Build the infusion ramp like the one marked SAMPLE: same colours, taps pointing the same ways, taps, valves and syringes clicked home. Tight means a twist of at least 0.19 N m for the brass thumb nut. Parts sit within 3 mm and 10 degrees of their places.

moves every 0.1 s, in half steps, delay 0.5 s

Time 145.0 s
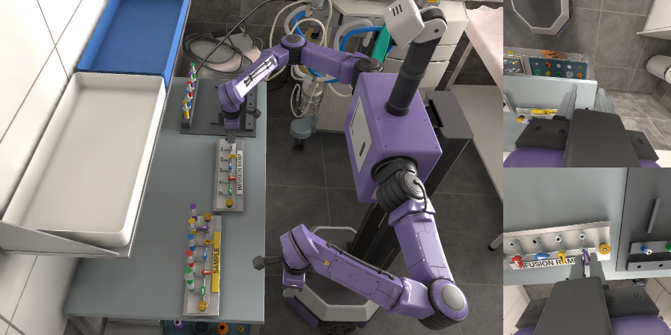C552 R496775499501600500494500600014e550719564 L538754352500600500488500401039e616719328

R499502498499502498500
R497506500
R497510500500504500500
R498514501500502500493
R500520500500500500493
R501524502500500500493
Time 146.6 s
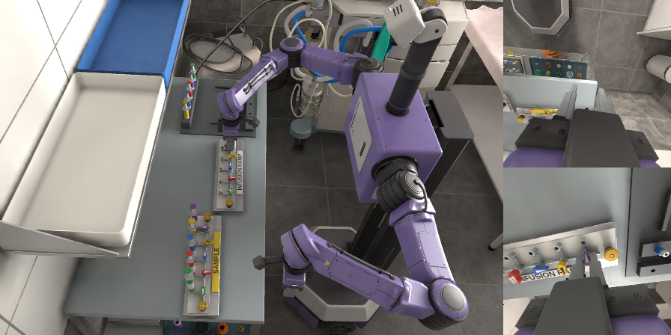C552 R495781498500600500501500600013e549722562 L538753352500600500488500401039e616719328

R500506500500490500500
R500520500
R500534500e502524496
R500536500e502526496
Re502518499
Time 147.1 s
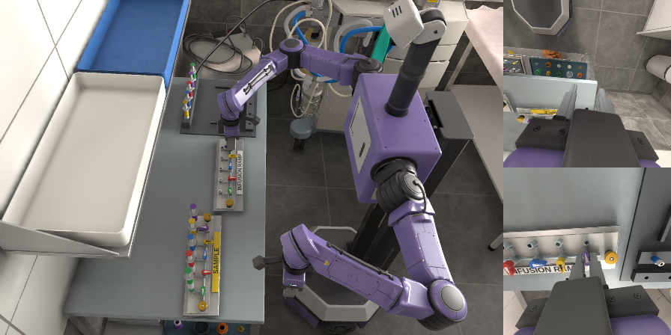C552 R496781498500600500484500599013e549723562 L538753353500600500488500401039e616719328

R498536501
hold
hold
R500532500
R500516500
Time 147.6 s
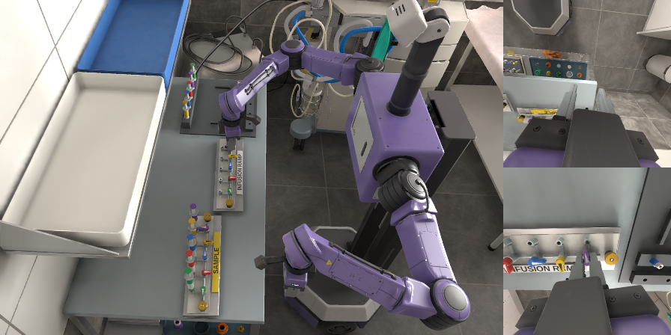C552 R496782498498600500482499598013e549724562 L539753352499600500488500401039e616719328

R500502500
R499498498
hold
hold
hold
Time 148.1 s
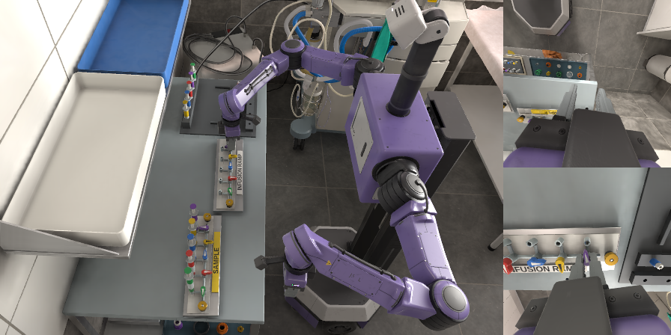C552 R496782498499600500482500598013e549724562 L539753352499600500488500401039e616719328

hold
R499498498500500500510
R499498498500500500509
R500498500
hold
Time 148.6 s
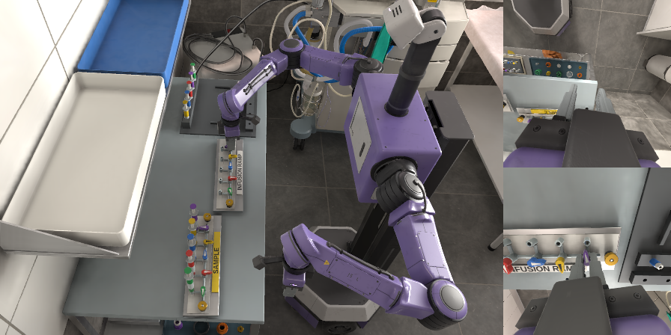C552 R495782498500600500482500598013e549723562 L538753353500600500488500401039e616719328

R500496503500500500506
R500472506e503494503
R502448517
R505448551500506500500
R510470590500512500500e541484559
R512488620499516498500e560498575
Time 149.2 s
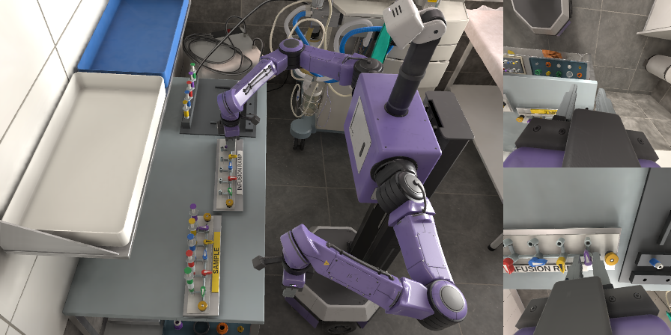C552 R495781498500600500482500598022e549723562 L538754352500600500488500401039e616719328

R513498630499516498500e567504574
R513500630500516500500
R513502627502516499500
R512502625502516499500
R512504620502514499500e562502544
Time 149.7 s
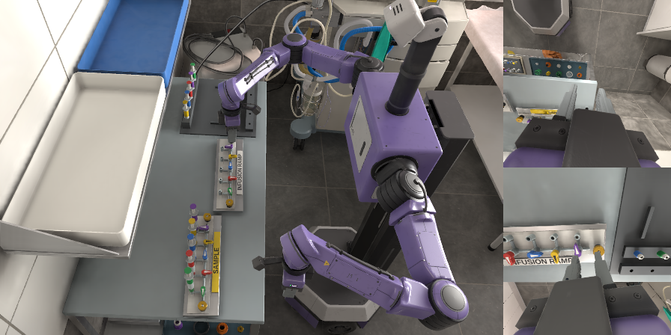C552 R496774505500600500485500599028e553719568 L538754352500600500488500401039e616718328

R509520596500512500500
R507532563
R502530530500504500500
hold
hold
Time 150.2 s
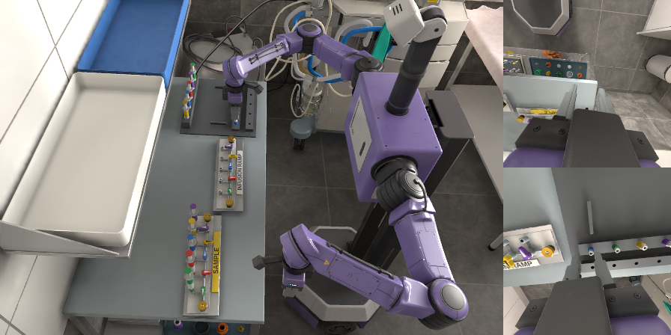C552 R499773534500600500497500600028e567719582 L538754352500600500488500401039e616718328

hold
hold
R501516502
R500530500
R500542500
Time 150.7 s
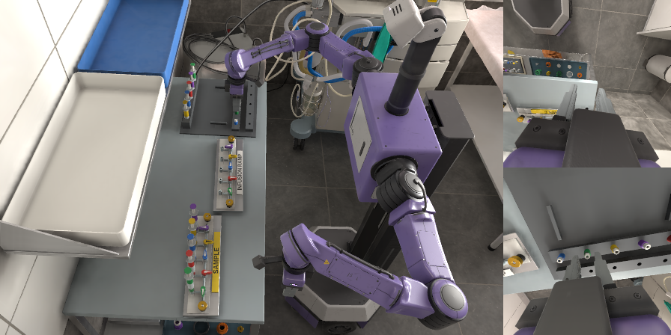C552 R500778548500600499503501600028e574720587 L538753353500600500488500401039e616719328

R500538500
R501526502
R502512499
hold
R502500499500500500472
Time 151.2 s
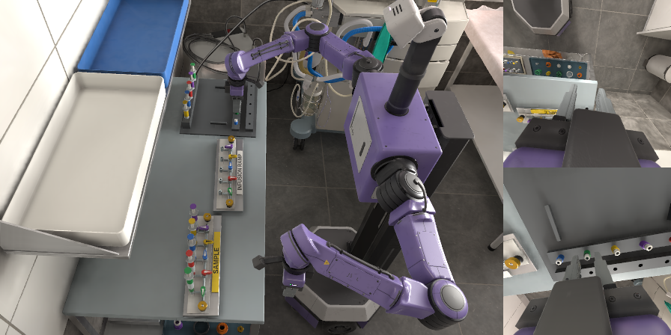C552 R500780548500600500503500600028e574721587 L538753353500600500488500401039e616719328

R500500500
hold
hold
R500496500
R500480500
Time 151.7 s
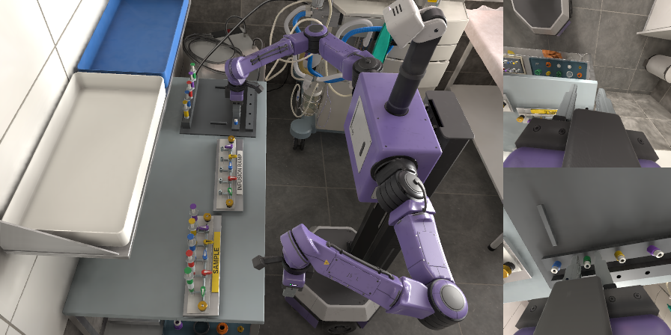C552 R500786548500600500503500600028e574722586 L538753353500600500488500401039e616719328

R499460496
R496444471
R494442441e473490484
R489458406e451498468
R485478386500498500500
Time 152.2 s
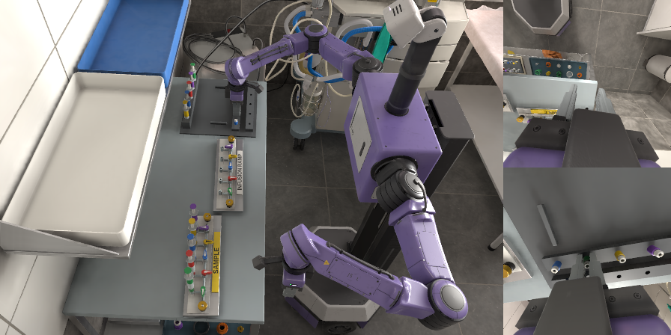C552 R500785548500600500503500600012e574722586 L538754353500600500488500401039e616719328

R484494376
R483498374500498500500
R486500374500498500500e431498433
R486500374e434502428
R486498374e438502424
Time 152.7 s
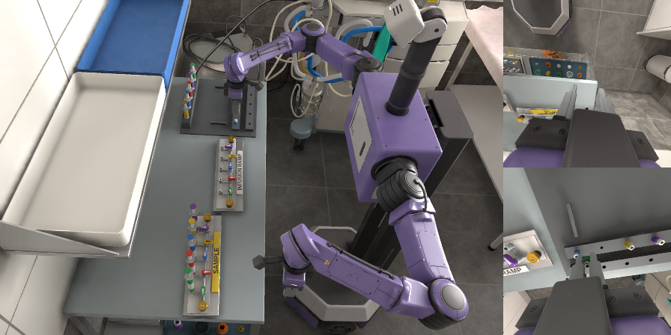C552 R499775537500600500503500600012e570720584 L538753353500600500488500401039e616719328

R484498376498498501500e442498418
R484498376e446500411 Le500496500
R484500376e450504403
R486496374e456502398
R486500374498498501500e463500394 Le502498499
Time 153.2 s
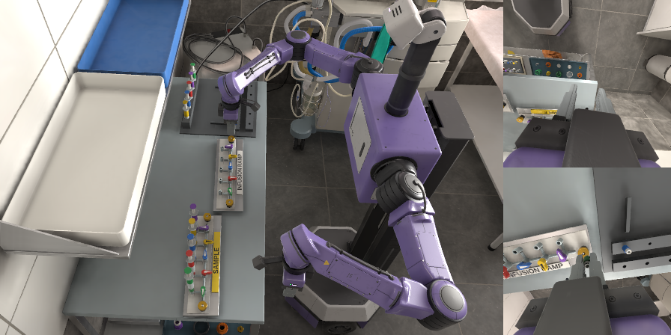C552 R495775509501600501502499600012e555719570 L538754353500600500488500401039e616719328

R486500374e468500387
R483500374e475500381
R484498376498498501500e485498380
R485502383e495500382
R489516411e502508408
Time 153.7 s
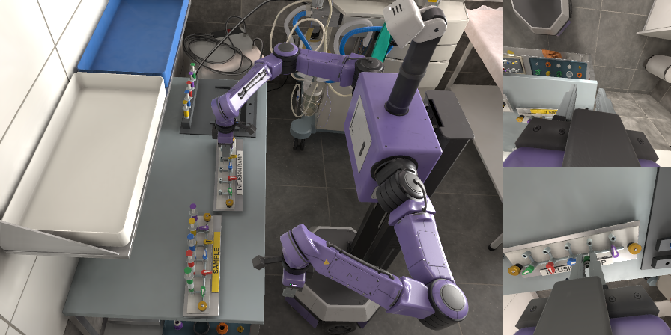C552 R492774480501600500501500600012e543719550 L538753352500600500488500401039e616718328

R492530446e503514436
R496528477e504514475
hold
R498504501
R500500503
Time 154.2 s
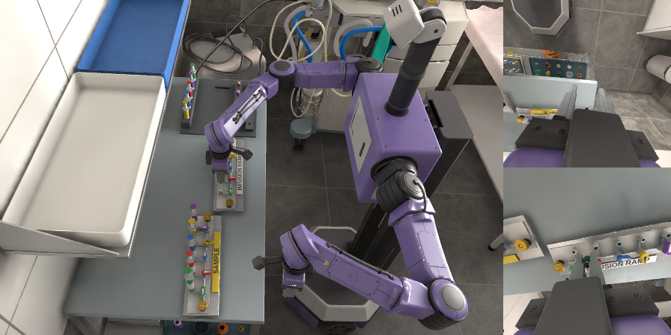C552 R489774453501600500499500600012e538719523 L538754352500600500488500401039e616719328

hold
hold
R500504503
R500508503
R500516503
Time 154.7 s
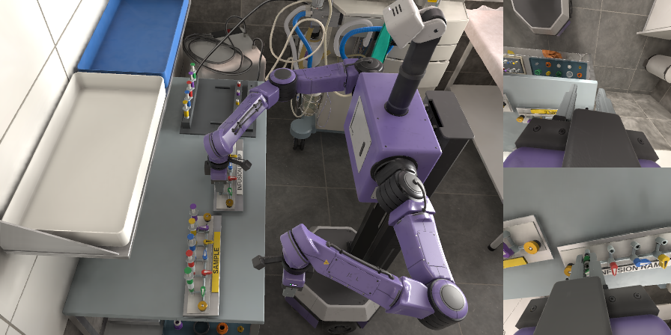C552 R488778448500600500499500600012e539721515 L538753353500600500488500401039e616719328

R500520500
R498518501503500500500
hold
hold
hold
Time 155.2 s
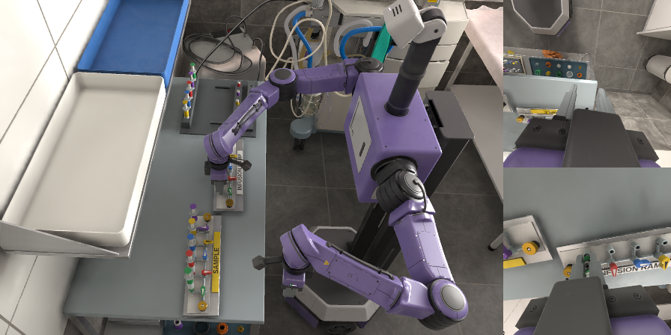C552 R488779448500600500499500600012e539721515 L538754353500600500488500401039e616719328

R498528501
R498542501500500500500
R498544501
hold
hold
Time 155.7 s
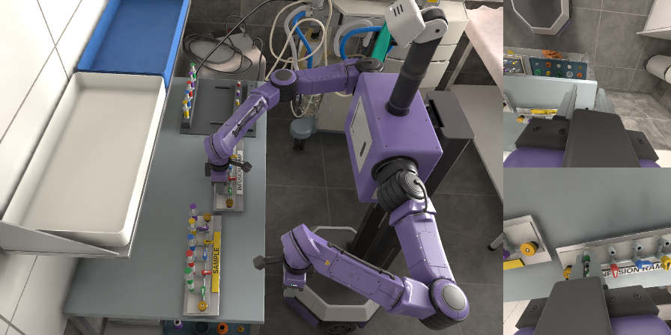C552 R488780448500600500499500600012e539721514 L538753352499600500488500401039e616719328

hold
hold
R500530503
R500516503e501510504
R498502501e501502504
R498498501e501500502
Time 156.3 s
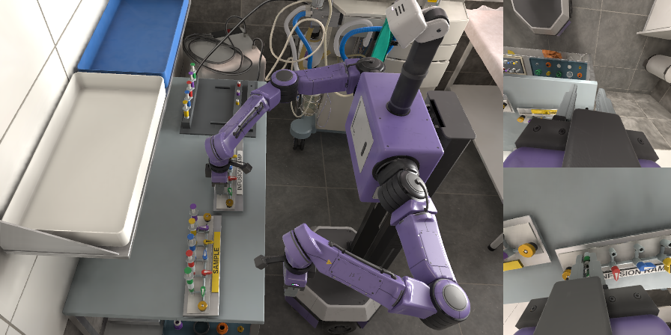C552 R488782448499600500499500600012e539722514 L539753353499600500488500401039e616719328

hold
hold
hold
hold
R498498501500500500510 L491508526501480492462
L482516556500458482500
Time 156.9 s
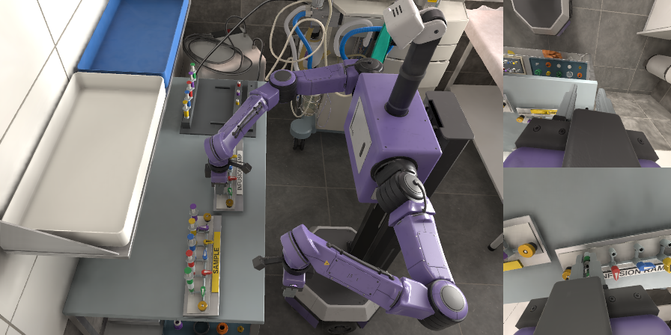C552 R488782448500600500499500600012e539722515 L538754352500600500488500401039e616719328

L473524582502438475500
R500498500 L467528593502430472500
R500476500 L467528598507428472500
R503452500500496500500 L468528600510426472500
R508442501500476500497e498476510 L466526601514426474500
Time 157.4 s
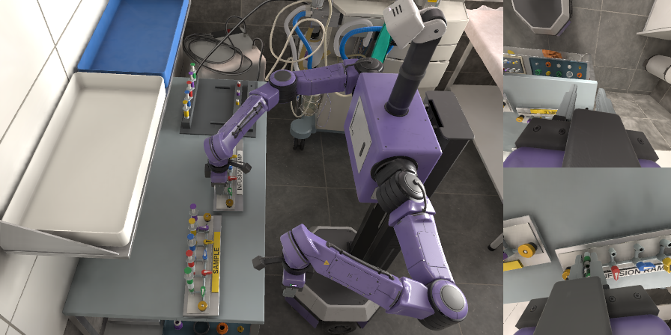C552 R488782448500600500499500600022e539722515 L538754353501600500490500400027e615718328

R514450501500452500500e497488508 L465526603516426476500
R514468501500424500500e499504511 L462526605518426479500
R511484501500408500500e501512510 L460526607521424482500
R513494499500398500500e500516506 L459526605525424483500
R513498499502396499500e501518502 L456526605528424486500
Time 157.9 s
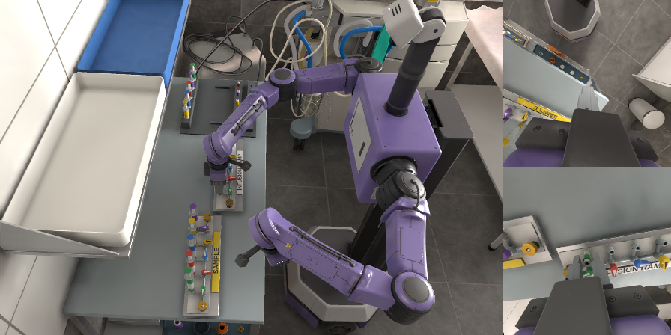C552 R488778448500600500499500600022e539720515 L531760373520598509541500409000e595712330

R516498500502396499500e502518506 L455526603529426491500
R514500501500396500500e502522509 L452524603530426495500
R514502501500396500500e502526506 L449522603530424498500
R514502501500396500500e501524502 L450524600531426499500
R513504499500398500500e503526500 L450528595530432503500
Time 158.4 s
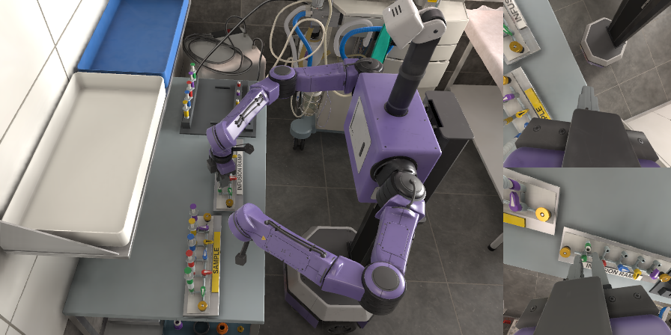C552 R491771448500600500446500584019e538720517 L522766397524590536584499446000e582711334

R511506501500402500500e503522503 L456532586524442506500
R510518499500426500500e504526502 L465536573515462505500
R511530501500456500500 L478538557
R507526502500482500500 L488526535
L495514515
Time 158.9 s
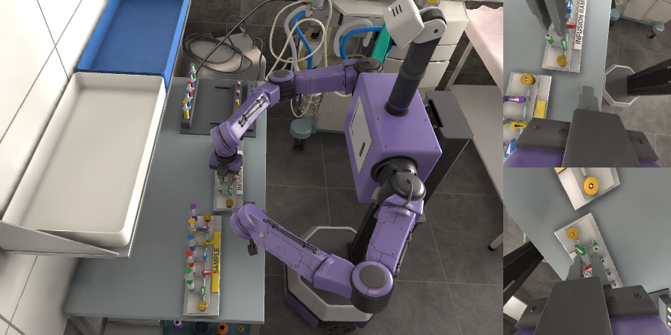C552 R494771448500600500402500519019e539725518 L512772420501578562600499500000e578714336

R502502499
hold
hold
R500508500500498500500 L498510504501500502500
R499516498500496500500 L498522510
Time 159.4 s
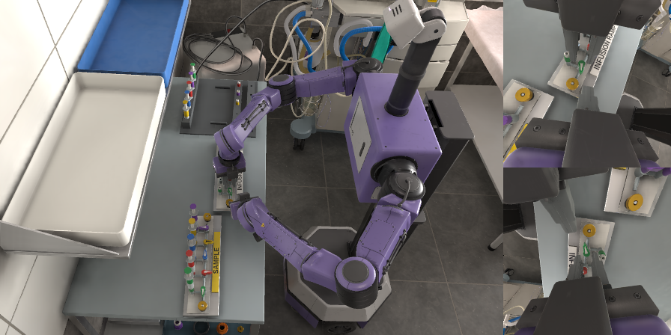C552 R496775448500600500405500468019e539730519 L505779435482571568596499526000e571717340

R500524497 L498528513
R502524499 L499526511
R500524500 L498522507
R501522502 L500520503
R500514500 L500518500
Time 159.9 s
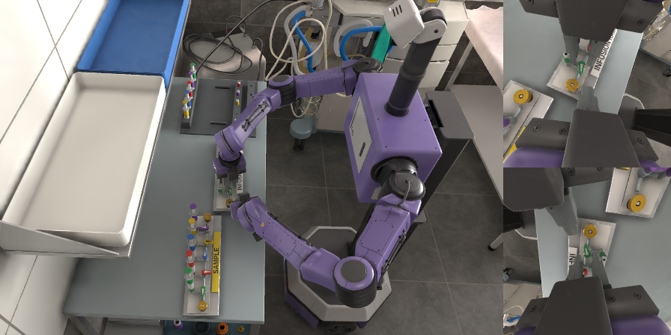C552 R496775448500600500405500468019e540730519 L505780436481571568596500527000e570717340

R500508500 L500520500
hold
hold
L502522499
R497502500500500500481
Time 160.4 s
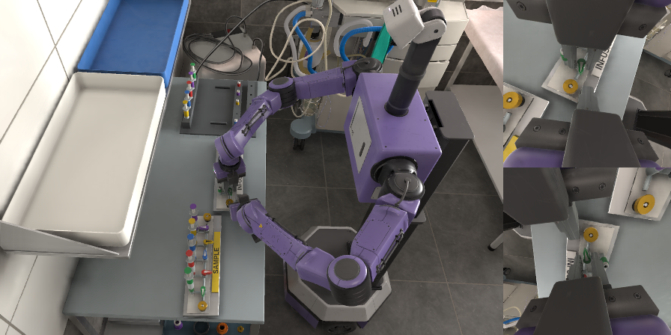C552 R496781448500600500406500466019e540733519 L504785438481570568596500527000e568719342

R497500500
hold
hold
hold
R500494500e500504497
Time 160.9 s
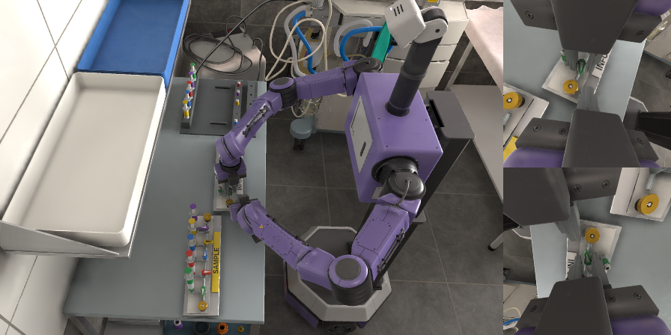C552 R497781448500600500406500466019e540733519 L504785438480569569596501527000e568719342

R500490500
R500486500
R500482500
R500478500
hold
R498486501
R497500500
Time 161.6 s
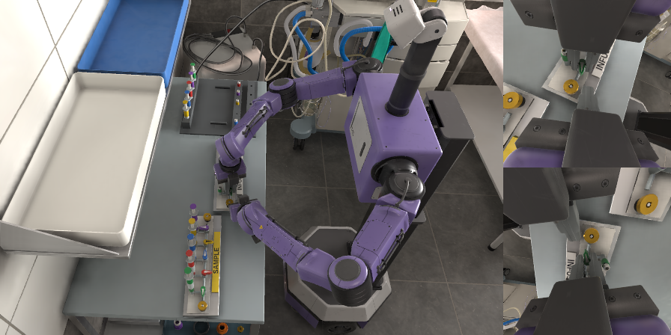C552 R496781448500600500406500466013e540734519 L504785438480569570596501527000e568719342

hold
hold
hold
hold
hold
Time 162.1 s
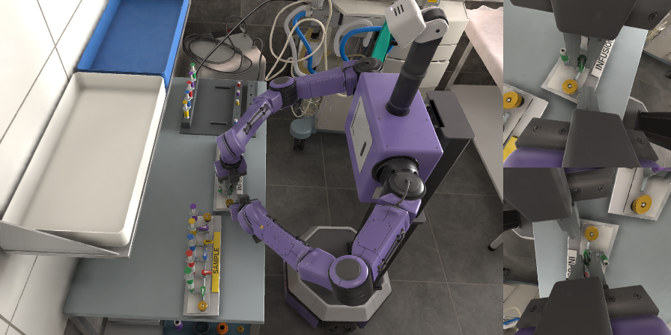C552 R497778448499600500406499466013e540732519 L504785438480569569596501527000e568719342

R493504498
hold
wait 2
R496500498500514500500
R496498498500528500500
R496496498500538500500
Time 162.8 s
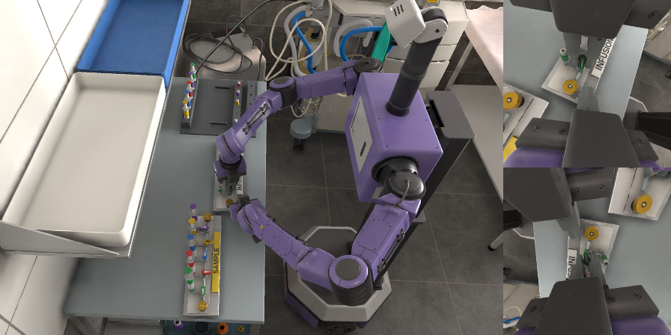C552 R496778448500600500406500466013e540732519 L504785438480569569596501527000e568719342

R497496500502540499500e499494498
R497498500502536499500
R496498498499530498500
R494506500500520500500
R494512500
R497522500
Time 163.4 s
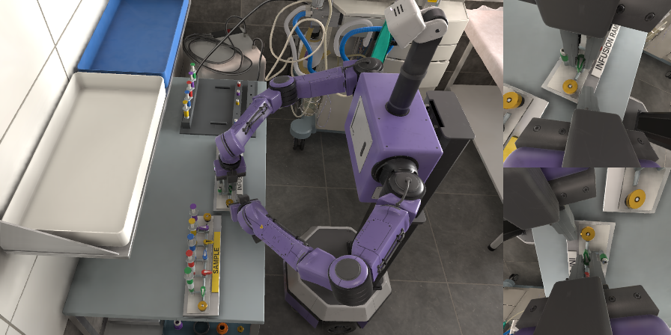C552 R496778448499600500402499479013e540731519 L504785438480569569596501527000e568719342

R497526500
R497524500
hold
hold
hold
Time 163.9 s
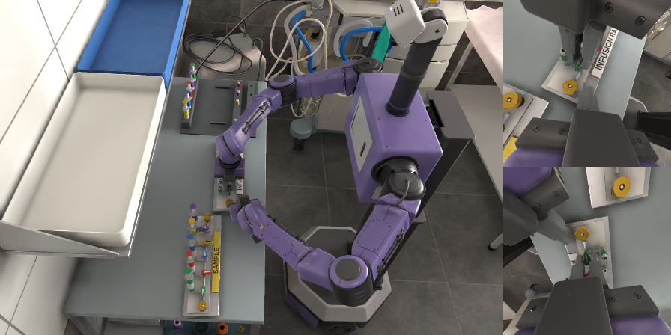C552 R496778448499600500400499500013e540730519 L504785438480569569596501527000e568719342

R496518498
R496532498
R496536498e507524496
Re506522498
hold
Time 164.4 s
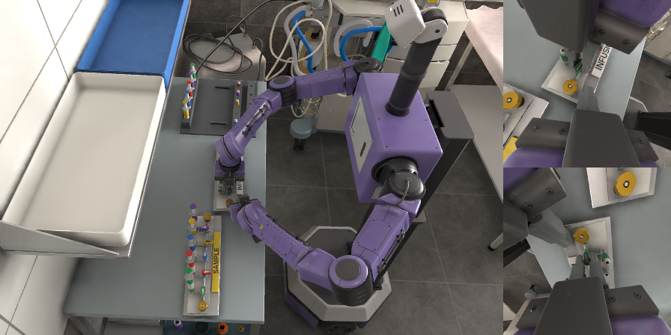C552 R496781448499600501400499500013e540731519 L504785438480569569596501527000e568719342

hold
hold
R496530498
R496516498
R496500498
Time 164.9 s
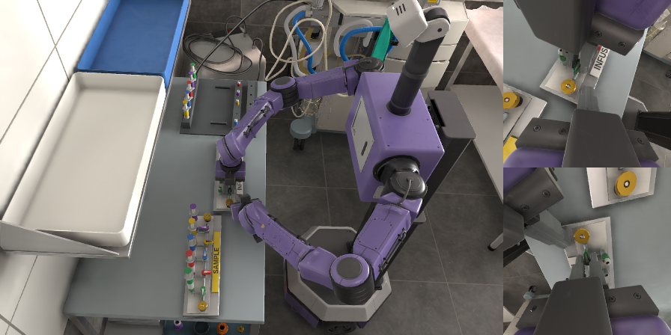C552 R496781448498600500400498500013e540732518 L505785438480569569596501527000e568719342

R496498498
hold
R496496498
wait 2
R496496498500500500510
R496496498500500500507
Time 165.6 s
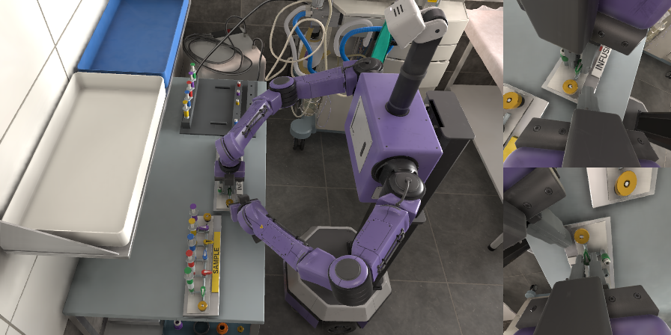C552 R496781448500600501400500500013e540732519 L504785438480569569596501527000e568719342

hold
R497504500
R497490500
R497466500e497488500
R496448514500510500500 L502518499
R496450535500528500500 L502512499
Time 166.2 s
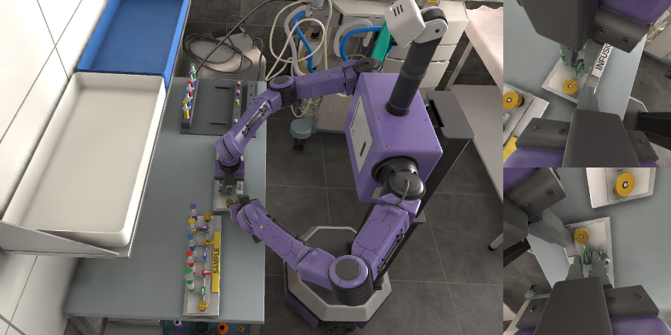C552 R496781448500600500400500500020e540731519 L504785438480569569596501527000e568719342

R496466562500546500500 L502506499
R495484582499562498500e499482578 L500500500
R495498592499570498500e506490585 L500486500
R498502595500572497500e513492587 L500466500
R501502595502572499500e516486585 L500440503
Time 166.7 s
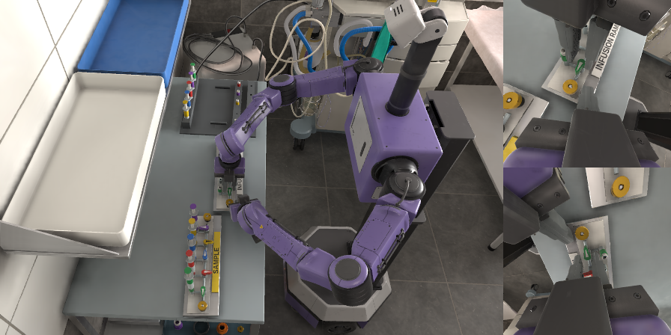C552 R496775448500600500400500501020e539729519 L504785438480569569596501527000e568719342

R502502594502572499500e520484584 L502418511
R501504595500572500500e523486581 L499414535500494500500
R498502595500572500500e526488575 L498430568500486500500
R498504595500572500500e529488570 L497462596500480500500e446460547
R498504595502572499500e531488566 L497492612500478500500e430460566
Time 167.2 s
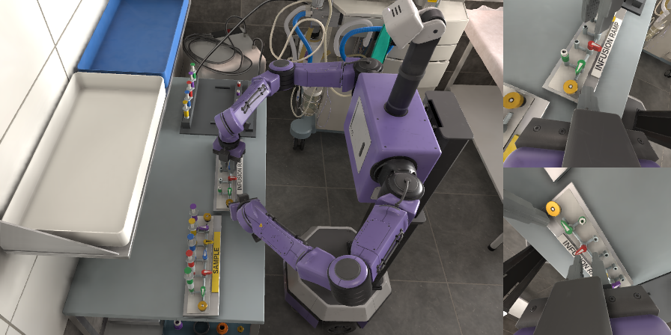C552 R495771465500600500411500545020e539725536 L504783438481570568596500527000e569718341

R499514581500562497500 L498508616500478500500e425468579
R499526557502544499500 L498516616500478500500e426472589
R501532528500522500500 L497522609501478502500e433490588
R501522510500508500500 L498532598501480502500e442510585
L500542572501486502500e458532564
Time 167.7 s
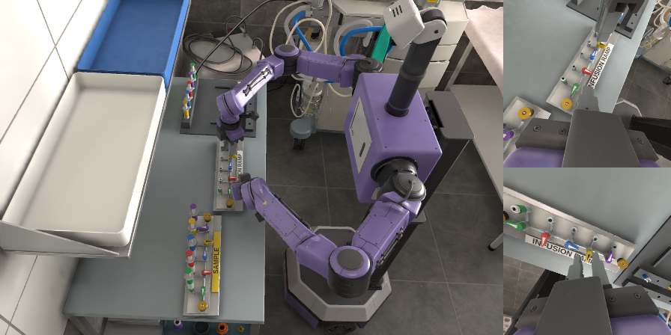C552 R495771486499600500448500586020e545722554 L504768447476571567594500533000e565709345

L499550541500492500500
L499546514
hold
hold
L500502500
